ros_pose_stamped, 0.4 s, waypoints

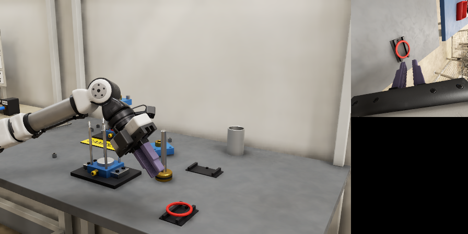R 661 44 105, 32 -60 -73, 33 -65 68, 14. Base. Camera 330 -659 430, 46 85 -25, 88 -48 0
pose: {position: {x: 0.6612, y: 0.0444, z: 0.1051}, orientation: {x: 0.904, y: 0.220, z: 0.091, w: 0.356}}
gripper: {position: 0.0145}
base: {forward: 0.0000, left: 0.0000, turn_left: 0.000}

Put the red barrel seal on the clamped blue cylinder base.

pose: {position: {x: 0.6695, y: 0.0542, z: 0.0535}, orientation: {x: 0.890, y: 0.237, z: 0.096, w: 0.377}}
